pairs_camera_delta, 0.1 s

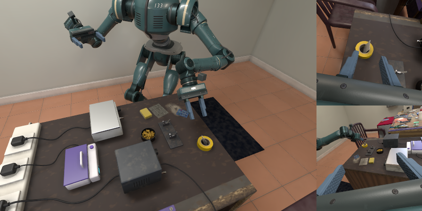R -325 -313 795, 69 61 -39, -71 46 -54, 110. L 161 38 651, 24 97 -9, -96 22 -19, 44. Camera 574, 2 -74 -67

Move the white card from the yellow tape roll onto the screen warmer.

R: position x=+0 y=+0 z=+0 | L: position x=+5 y=+26 z=+0 rotation rx=+2.2 ry=-0.3 rz=-3.4
